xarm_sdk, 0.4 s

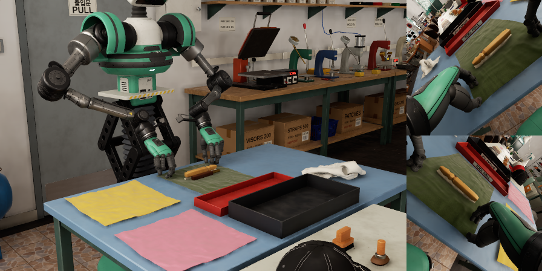R 323 -192 15, 0 1 -100, 100 -1 0, 30, tips 15 24 124, 24 69 125, 6 69 125, -10 40 66, -21 39 59. L 357 27 15, 0 -2 -100, -96 27 -1, 30, tips 15 -24 124, 23 -69 126, 6 -69 125, -10 -40 66, -21 -39 59. Base. Camera 1519 -1347 555, -64 73 -23, 76 65 -1
right.set_servo_cartesian([323.1, -192.0, 14.6, -179.9, -0.7, 89.6])
right.set_gripper_position(265)
right.move_thumb(14.8, 24.0, 124.3)
right.move_index(23.9, 68.8, 125.1)
right.move_middle(6.1, 69.1, 124.9)
right.move_ring(-9.8, 40.1, 65.9)
right.move_little(-21.3, 39.0, 59.5)
left.set_servo_cartesian([356.8, 27.1, 14.6, -179.5, -0.8, -105.9])
left.set_gripper_position(264)
left.move_thumb(15.0, -24.3, 123.8)
left.move_index(23.5, -69.1, 125.5)
left.move_middle(6.1, -69.2, 125.2)
left.move_ring(-9.8, -40.4, 65.7)
left.move_little(-21.1, -39.4, 59.2)
base.move(0.0, 0.0, 0.0)

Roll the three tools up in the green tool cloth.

right.set_servo_cartesian([323.1, -192.1, 12.2, -179.8, -0.7, 89.6])
right.set_gripper_position(0)
right.move_thumb(17.7, 55.1, 114.5)
right.move_index(22.3, 52.6, 121.3)
right.move_middle(6.1, 53.5, 119.8)
right.move_ring(-9.7, 40.1, 61.8)
right.move_little(-20.3, 39.0, 56.3)
left.set_servo_cartesian([356.4, 28.1, 11.2, -179.9, -0.7, -105.9])
left.set_gripper_position(0)
left.move_thumb(18.2, -52.7, 114.7)
left.move_index(21.4, -52.1, 121.5)
left.move_middle(5.2, -53.5, 120.1)
left.move_ring(-9.8, -40.4, 61.6)
left.move_little(-21.1, -39.4, 56.2)
